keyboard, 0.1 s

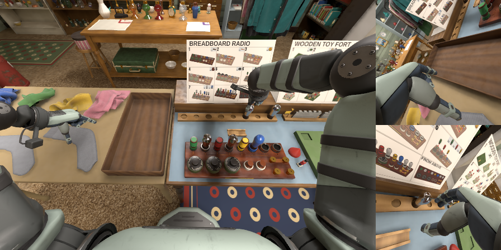R 294 472 458, -1 100 0, 69 1 72, 52, tips 13 7 105, 20 71 105, 5 71 106, -8 34 55. L -370 421 282, 0 100 0, -52 0 -86, 61, tips 12 11 103, 13 -89 104, 5 -36 62, -9 -34 55. Base. Camera 1396, 1 80 59, 100 -1 0

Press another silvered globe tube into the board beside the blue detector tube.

R> d9 f1 w13 e6
